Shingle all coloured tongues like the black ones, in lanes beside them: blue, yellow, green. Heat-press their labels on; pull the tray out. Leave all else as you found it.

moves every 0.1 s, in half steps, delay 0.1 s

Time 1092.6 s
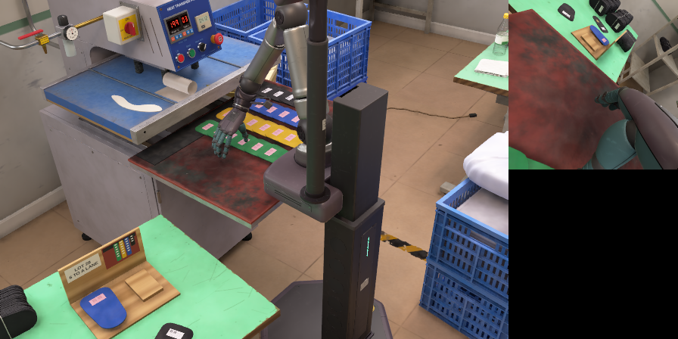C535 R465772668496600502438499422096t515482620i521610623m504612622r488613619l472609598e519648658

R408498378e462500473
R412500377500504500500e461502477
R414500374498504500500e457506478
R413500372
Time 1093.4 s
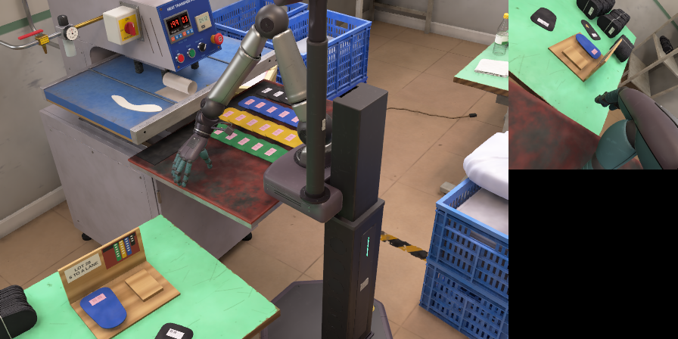C535 R436772628498600502435500424096t515482620i521610623m504612622r488613619l472609598e504649649

R425500368500504502500
R426500366500504502500e436520435
R426498366e438520423
R428498365498504500500e440524414
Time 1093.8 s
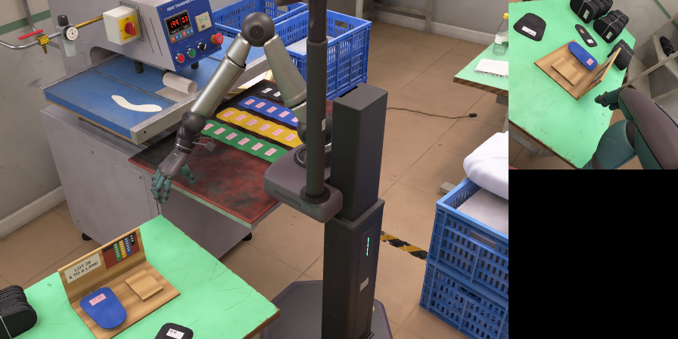C535 R422772607498600502433500426096t515482620i521610623m504612622r488613619l472609598e494652642

R430498365
R432498363498504500500
R434498362
R434498362500504500500
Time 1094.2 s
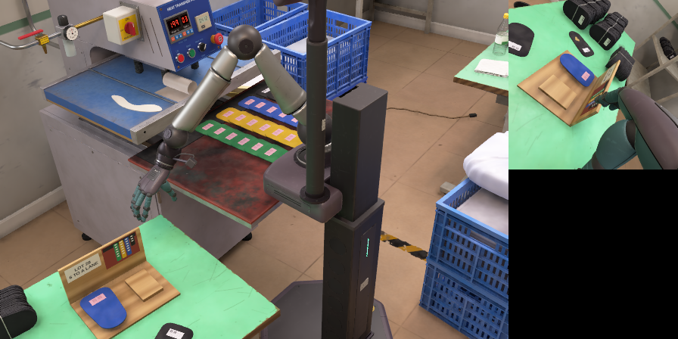C535 R410773586499600501432500427096t515482620i521610623m504612622r488613619l472609598e485656627

R436500362
R438500361500504500500
R439500359e480556378
R439502359498504500500e482566377
